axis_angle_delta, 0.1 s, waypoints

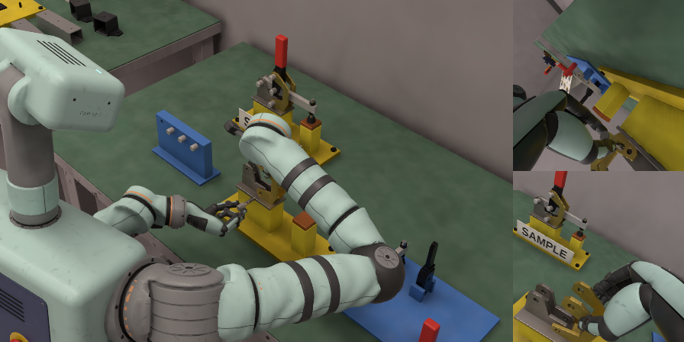R 531 -96 171, 7 32 -94, 97 -26 -2, 21, tips 13 21 104, 19 54 105, 4 55 106. L 459 -57 102, 97 -22 -7, 23 95 21, 3, tips 13 -28 104, 13 -50 105, 6 -38 52. Base. Camera -344 -616 1034, 64 41 -65, 55 -84 1

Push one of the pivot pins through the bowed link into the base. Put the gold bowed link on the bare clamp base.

right position: -0.1 -0.1 0.1; gripper: 0.7; thumb: 0.5 3.8 -1.9; index: -0.3 -2.6 -1.2; middle: 0.0 -1.5 -0.6
left position: 1.3 -0.3 0.1; rotation: 0.37 -0.68 -0.63 0.2; gripper: 0.0; thumb: 0.1 -1.2 -0.4; index: 0.2 1.2 -0.4; middle: 0.0 0.0 0.0
base: 0.0 -0.1 0.0
